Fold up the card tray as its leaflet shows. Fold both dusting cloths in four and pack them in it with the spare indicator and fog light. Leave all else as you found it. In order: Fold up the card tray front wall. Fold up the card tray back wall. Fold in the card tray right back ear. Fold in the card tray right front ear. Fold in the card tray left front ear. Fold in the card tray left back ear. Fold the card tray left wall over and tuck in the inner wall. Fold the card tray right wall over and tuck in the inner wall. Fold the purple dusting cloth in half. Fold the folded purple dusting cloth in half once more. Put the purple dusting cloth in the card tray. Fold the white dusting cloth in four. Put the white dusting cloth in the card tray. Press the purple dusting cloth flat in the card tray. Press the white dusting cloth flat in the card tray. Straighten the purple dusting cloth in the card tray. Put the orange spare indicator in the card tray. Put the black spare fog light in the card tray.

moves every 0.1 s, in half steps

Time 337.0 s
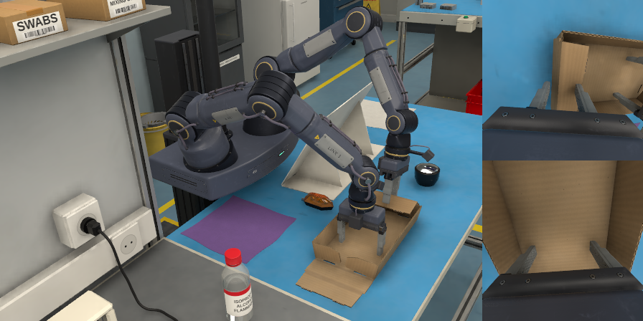C528 R561721528500600500581500441100e507606525 L589710566486597480443476422042e579595626

L497512499508500493500
L500512500510500492500
L500514500510500492500
L501516502510500492495
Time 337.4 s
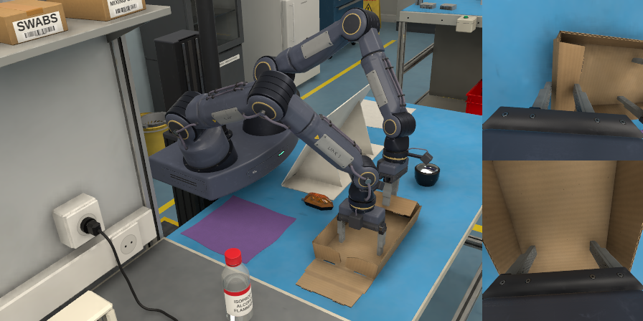C528 R561721528500600500581500441100e507606525 L589711565490598486441483421037e576594621

L499518504512500492500
L502520506512500492495
L502524506513500494500
L502526506511500494493
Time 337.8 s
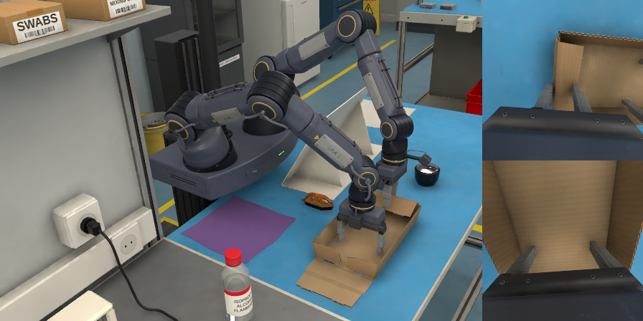C528 R561721528500600500581500441100e507606525 L589712565495600492441490420034e572594616

L503528508510500492500
L503530508510500492490
L503532509511500494500
L503534509509500495490
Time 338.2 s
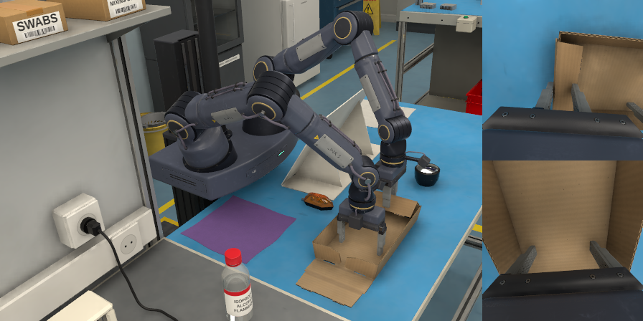C528 R561721528500600500581500441100e507606525 L589712565498600496441496420033e569593612

L503534509
L504536511506500498500
L506536513
L506536513
